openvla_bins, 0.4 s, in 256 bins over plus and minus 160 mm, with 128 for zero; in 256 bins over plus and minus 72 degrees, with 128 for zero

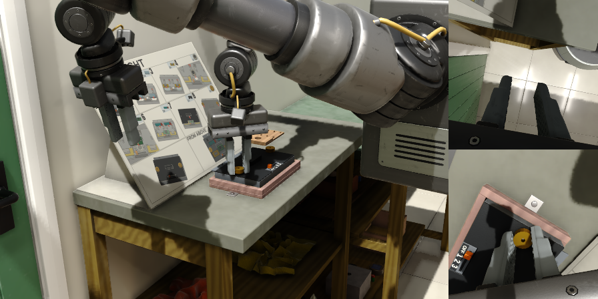R 29 35 1144, 3 93 36, -97 11 -20, 19. L -162 -23 924, 16 82 55, 85 17 -51, 27. Base. Camera 486, -3 -94 -35

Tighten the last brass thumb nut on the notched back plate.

128 128 128 131 206 159 35 128 128 128 128 128 128 63 128 128 128
